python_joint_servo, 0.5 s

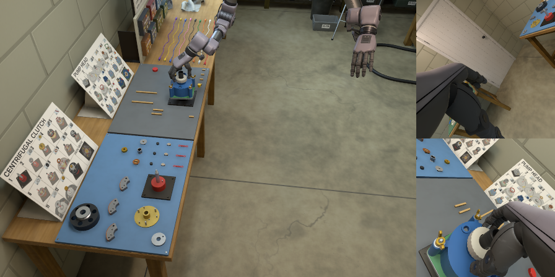R joints -3 13 96 -20 -73 60, 431 -432 136, 0 -2 -100, 57 -82 1, 65, tips 15 7 125, 24 87 125, 5 87 125, -12 41 59, -28 39 53. L joints 11 34 126 25 -82 1, 522 387 407, 26 20 -94, -95 24 -21, 96, tips 15 12 123, 26 -105 124, 5 -106 125, -16 -106 122, -40 -102 103. Torso joints 738. Base. Camera 1867 171 1213, -68 -21 -70, -30 95 0
right.servo_j([-0.059, 0.225, 1.681, -0.344, -1.277, 1.055])
right.gripper.move(0.065)
right.move_thumb(0.015, 0.007, 0.125)
right.move_index(0.024, 0.087, 0.125)
right.move_middle(0.005, 0.087, 0.125)
right.move_ring(-0.012, 0.041, 0.059)
right.move_little(-0.028, 0.039, 0.053)
left.servo_j([0.201, 0.600, 2.200, 0.442, -1.431, 0.026])
left.gripper.move(0.096)
left.move_thumb(0.015, 0.012, 0.123)
left.move_index(0.026, -0.105, 0.124)
left.move_middle(0.005, -0.106, 0.125)
left.move_ring(-0.016, -0.106, 0.122)
left.move_little(-0.040, -0.102, 0.103)
torso.move(0.738)
base.move(0.000, 0.000, 0.000)

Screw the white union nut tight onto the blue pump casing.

right.servo_j([-0.214, 0.621, 1.790, 0.633, -0.872, -0.055])
right.gripper.move(0.064)
right.move_index(0.024, 0.086, 0.125)
right.move_middle(0.005, 0.086, 0.125)
right.move_ring(-0.011, 0.040, 0.066)
right.move_little(-0.027, 0.037, 0.060)
left.servo_j([0.201, 0.599, 2.200, 0.439, -1.431, 0.024])
